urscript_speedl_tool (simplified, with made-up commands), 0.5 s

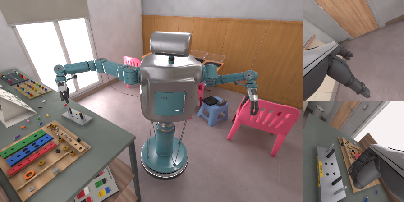R -576 557 832, 7 97 -24, 28 -25 -93, 0, tips 22 45 81, 17 49 125, 6 44 75. L 652 626 827, 0 100 0, -3 0 100, 96, tips 15 12 123, 21 -106 124, 4 -106 125. Base. Camera 676, -1 56 83, 100 1 0

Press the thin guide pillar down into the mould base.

right: speedl(in_tool([-0.003, -0.018, 0.067, 0.01, 0.00, -0.02]), a=5)
right: rq_move(255)
right: set_thumb([0.000, 0.000, 0.000])
right: set_index([0.001, -0.004, -0.001])
right: set_middle([0.000, 0.000, 0.000])
left: speedl(in_tool([0.000, 0.000, 0.000, 0.00, 0.00, 0.00]), a=5)
left: rq_move(0)
left: set_thumb([0.000, 0.000, 0.000])
left: set_index([0.000, 0.000, 0.000])
left: set_middle([0.000, 0.000, 0.000])
set_base([0.000, 0.000, 0.000])
